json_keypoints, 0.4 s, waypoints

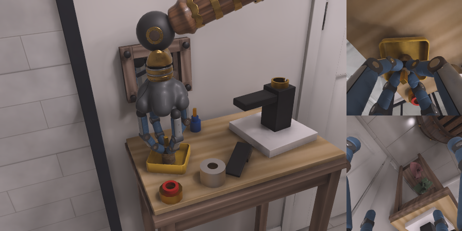R 496 -88 167, 0 0 -100, 0 100 0, 195, tips 0 -110 179, 109 0 179, 0 109 179, -109 0 179. L 684 555 75, 0 0 -100, 4 -100 0, 16, tips 0 17 179, 17 0 179, 0 -18 179, -18 -1 178. Base. Camera 112 815 485, 79 -39 -46, -48 -88 -7
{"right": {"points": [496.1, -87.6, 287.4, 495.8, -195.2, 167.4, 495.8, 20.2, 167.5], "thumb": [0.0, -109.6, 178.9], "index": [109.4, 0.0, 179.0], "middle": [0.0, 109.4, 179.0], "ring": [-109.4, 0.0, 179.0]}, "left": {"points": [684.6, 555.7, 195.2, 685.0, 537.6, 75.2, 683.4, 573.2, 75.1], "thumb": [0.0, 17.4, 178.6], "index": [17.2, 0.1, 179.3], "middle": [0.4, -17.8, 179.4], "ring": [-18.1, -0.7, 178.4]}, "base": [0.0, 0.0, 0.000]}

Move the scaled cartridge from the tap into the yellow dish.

{"right": {"points": [496.0, -87.6, 287.5, 495.8, -195.3, 167.4, 495.9, 20.1, 167.6]}, "left": {"points": [683.9, 555.1, 191.2, 684.5, 545.1, 71.1, 683.9, 565.8, 71.2], "thumb": [0.0, 8.4, 173.5], "index": [2.1, -1.9, 171.2], "middle": [0.3, -2.6, 171.4], "ring": [-5.1, -0.6, 171.4]}, "base": [0.0, -0.2, 0.000]}
